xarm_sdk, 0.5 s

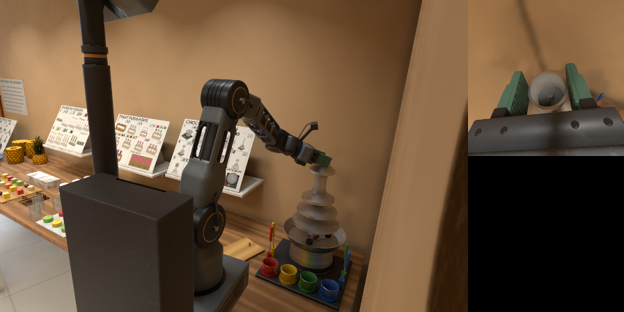R 545 -223 439, 47 -82 -34, -87 -50 0, 50. Base. Camera -481 -359 727, 86 42 -28, 44 -90 4
arm.set_servo_cartesian([545.1, -223.0, 439.3, 179.9, -70.0, -60.1])
arm.set_gripper_position(454)
base.move(0.0, 0.0, 0.0)

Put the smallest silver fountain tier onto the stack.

arm.set_servo_cartesian([545.4, -223.0, 430.7, 180.0, -70.0, -60.2])
arm.set_gripper_position(366)
base.move(-0.2, 0.0, 0.0)
